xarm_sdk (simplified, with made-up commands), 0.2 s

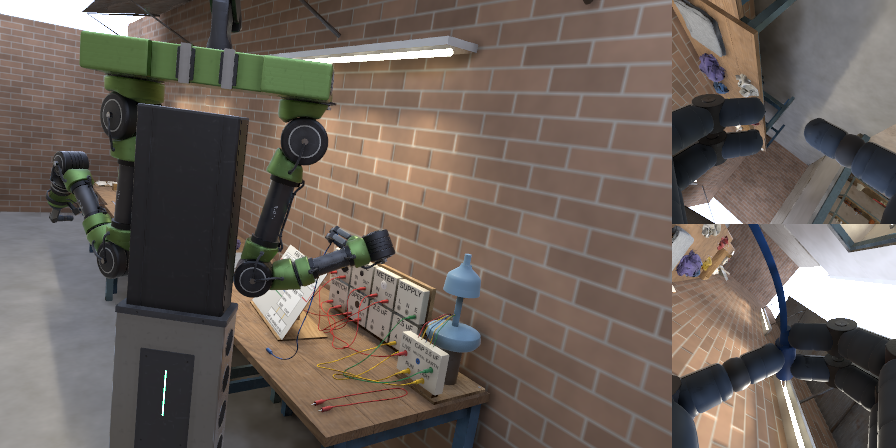R 305 -322 472, 67 74 2, -57 49 66, 2, tips 0 -9 126, 12 11 130, -12 10 131. L 361 505 418, 75 -1 -66, -47 69 -55, 24, tips 0 21 130, 12 -20 131, -12 -20 130. Base. Camera -1217 -347 808, 98 1 -19, 4 -99 13
right.set_servo_cartesian([304.6, -321.6, 471.6, 88.0, 48.6, 136.6])
right.set_gripper_position(14)
right.move_thumb(0.0, -8.6, 126.0)
right.move_index(11.5, 10.8, 130.3)
right.move_middle(-11.5, 10.3, 130.8)
left.set_servo_cartesian([361.3, 505.0, 417.8, -139.9, 30.9, -122.2])
left.set_gripper_position(165)
left.move_thumb(0.0, 21.4, 129.7)
left.move_index(11.5, -20.0, 130.5)
left.move_middle(-11.5, -20.3, 130.3)
base.move(0.0, 0.0, 0.0)

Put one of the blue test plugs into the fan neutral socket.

right.set_servo_cartesian([270.3, -376.6, 413.0, 107.7, 41.2, 136.5])
right.set_gripper_position(0)
right.move_thumb(0.0, 9.3, 112.1)
right.move_index(11.5, -6.9, 119.1)
right.move_middle(-11.5, -8.6, 118.6)
left.set_servo_cartesian([361.5, 505.1, 417.7, -139.9, 30.8, -122.2])
left.set_gripper_position(166)
left.move_thumb(0.0, 20.7, 129.4)
left.move_index(11.5, -19.6, 130.6)
